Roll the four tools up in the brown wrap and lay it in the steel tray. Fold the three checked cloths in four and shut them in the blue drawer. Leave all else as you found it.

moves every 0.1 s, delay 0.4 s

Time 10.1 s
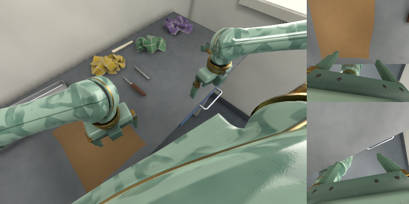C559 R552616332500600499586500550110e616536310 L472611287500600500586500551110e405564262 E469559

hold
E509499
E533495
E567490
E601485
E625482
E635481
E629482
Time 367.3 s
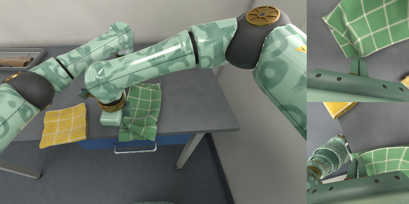C552 R473608308500600500505500600014e542529306 L475609361500600500432500426008e430559305 E500552

R499476495 L500476500
R502464497 L498465499500499500500
R513464501500499500500 L490464496500493500500
R526471505500498500500 L482472492500487500503
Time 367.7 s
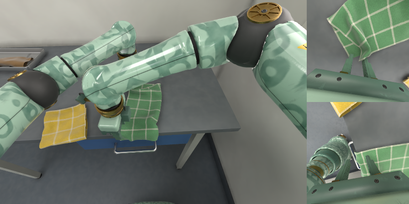C552 R473608303500600500505500600046e542528306 L477609363500600500432500427028e433558306 E500552

R535477509500497500500 L475479488499483500500
R540480512500497500503 L472482486499482500500
R542486513499497500500 L471486483499482500500
R543491515499497499500 L470490481499482500504
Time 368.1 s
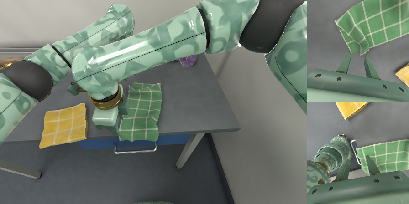C552 R475595303500600500504500600046e545519305 L476597362500600500435501424040e430552307 E500552

R544496517500497499500 L470495479499482500500
R544498518500497499500 L470497479499482500500
R543499517500497499500 L470498478499482500500
R540498515 L471498479499483500503
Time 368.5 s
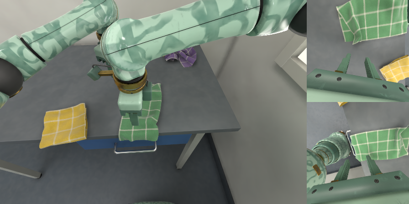C552 R491587307499600500500500600049e562514305 L465589357500600501455501411043e416548305 E500552

R535499513500498499500 L473499480499485500500
R528499510 L477499483499487500500
R517500506500499500500 L486499490499491500500
hold
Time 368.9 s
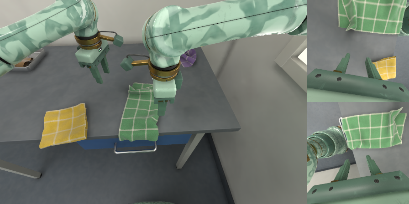C552 R508586314500600500496500600049e579516303 L453587349500600501479501402047e402545299 E500552

L500500499
hold
L501500500500502500496
L508503505500508500500
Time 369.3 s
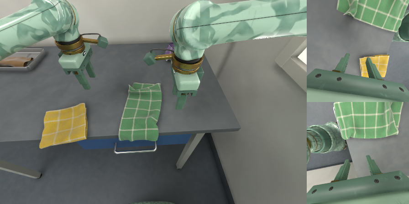C552 R520585318500600500494500600049e590517301 L444587343500600501498501400050e392543293 E500552

L517506510500514500496
L522507513500517501500
L522507513500518501495
R500499499 L522507513500519500500
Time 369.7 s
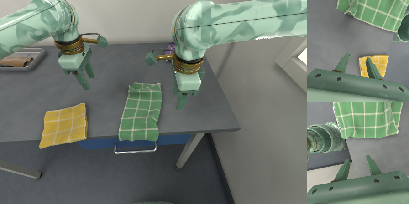C552 R520586319500600500493500600049e590517300 L444587342500600500497500400046e392543293 E500552

L522508513501519499496
L523508513501519500500
L523508513501519500495
L522508513501519500500
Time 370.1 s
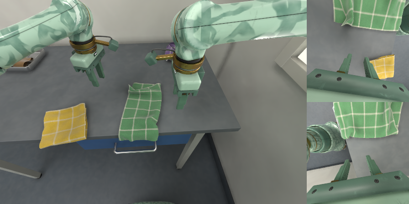C552 R520586319500600500494500600049e590517300 L451590347500600499475499403037e401546298 E500552

L522509513501518500500
L522509513501518500500
L521511513501518500500
L518517511501513499500
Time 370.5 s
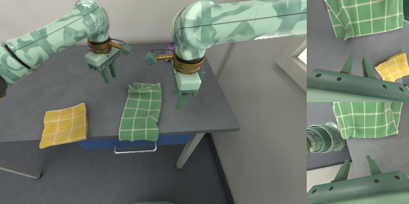C552 R520585318500600500494500600049e590517300 L461593353500600499449499414028e411550303 E500552

L515522509501507499500
L510524506
L506524503
L502523501
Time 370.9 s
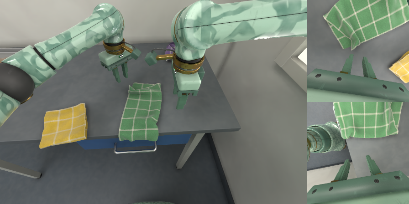C552 R520585319500600500494500600049e590517300 L470597359500600499428499430028e423554306 E500552

L501519500
L500511500
hold
hold
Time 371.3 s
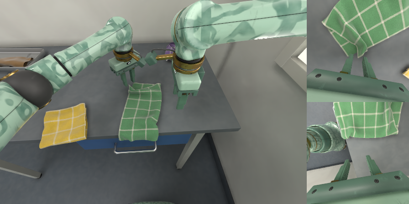C552 R520586319500600500494500600049e590517300 L474607361500600500424500435028e429559305 E500552

L500499499500500500472
hold
hold
hold
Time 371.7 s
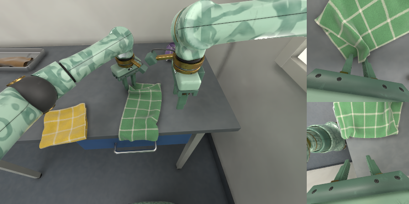C552 R520586319500600500494500600049e590517300 L475613361500600500424500435028e430562305 E500552

hold
hold
L500500500
hold
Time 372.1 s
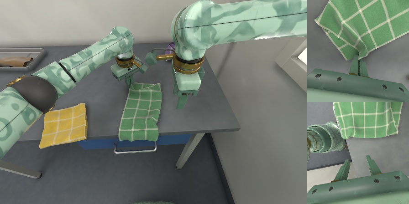C552 R520586319500600500494500600049e590517300 L475613361500600500424500435002e430562305 E500552

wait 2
L501499502500505500500
L502499505500511500500
L503499507500514500500
L503499507500514500500
L503498507501514500500
L503498507501514500500
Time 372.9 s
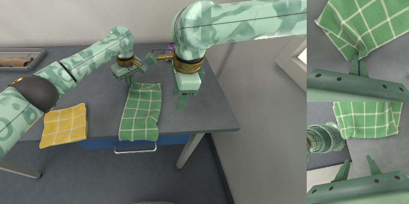C552 R520585319500600500494500600049e590517300 L475613362500600500421500438002e431562305 E500552

L503499507501514501500
L502500507500514501500
L503499507500514500500
L502499506500513500500
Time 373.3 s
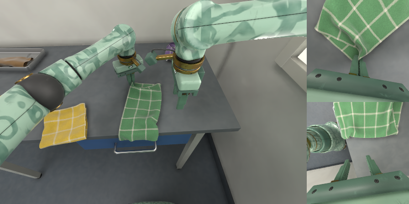C552 R520586319500600500494500600049e590517300 L476613365501600500410500456002e435560306 E500552

L502499504501509500500
hold
hold
hold
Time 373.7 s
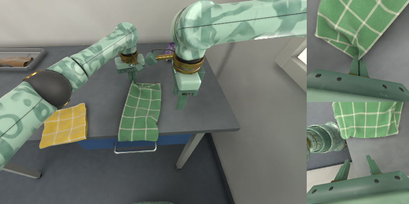C552 R520586319500600500494500600049e590517300 L477613368500600499403500475002e440559306 E500552

hold
L498494499
L497489500
L496487500
L496489500
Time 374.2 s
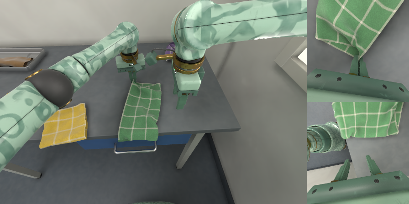C552 R520586319500600500494500600049e590517300 L478613369500600500402500480002e442558306 E500552

L497496500
L498503500
L498508500
L498507500
